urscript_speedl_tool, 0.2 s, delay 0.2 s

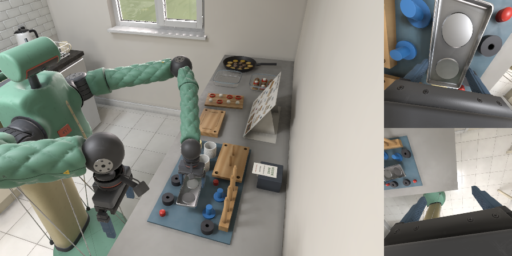R -198 588 426, 0 100 0, -21 0 -98, 110. L -23 953 846, 0 100 0, -97 0 23, 90. Base. Camera 1900, -2 60 80, 100 3 0

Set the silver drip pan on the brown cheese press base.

speedl(in_tool([0.001, -0.002, -0.001, 0.00, 0.00, 0.00]), a=5) # right
rq_move(0) # right
speedl(in_tool([-0.235, 0.003, -0.043, 0.01, 0.00, 0.05]), a=5) # left
rq_move(68) # left
set_base([0.000, 0.000, 0.00])
